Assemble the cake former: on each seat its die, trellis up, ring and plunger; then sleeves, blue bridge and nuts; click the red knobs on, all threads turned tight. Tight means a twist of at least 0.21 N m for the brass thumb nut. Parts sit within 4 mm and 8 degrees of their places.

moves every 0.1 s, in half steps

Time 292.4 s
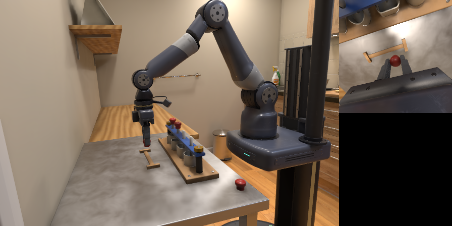C512 R474562436499600500526500403028e539452452

R610442517
R610444517
R603450514
R589462513
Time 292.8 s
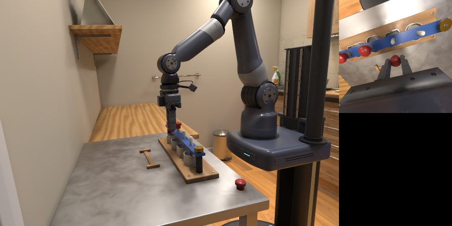C512 R495552439499600500526500403028e562441458

R559480509
R534494507
R513500503
hold
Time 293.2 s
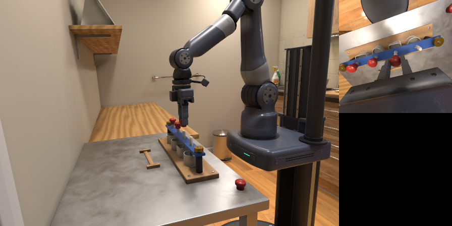C512 R506548440500600500526500403028e570439460

hold
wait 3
R500502500
hold
hold
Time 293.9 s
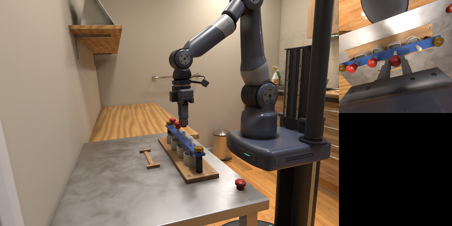C512 R506549440500600500526500403028e570439460

R500498502
hold
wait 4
R500510502
R500520502
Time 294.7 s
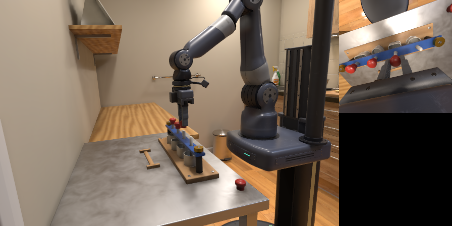C512 R506549440500600500526500403028e569439460

R500524502
R500524500
R500520500
R500514502
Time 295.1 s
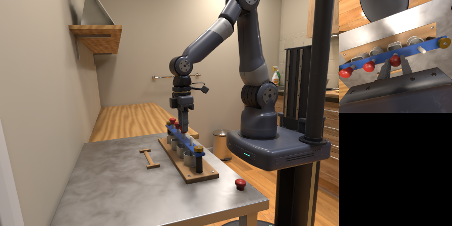C512 R506554440500600500526500403028e566440459

R500508502
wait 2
R500508502
R500512502
R500516502
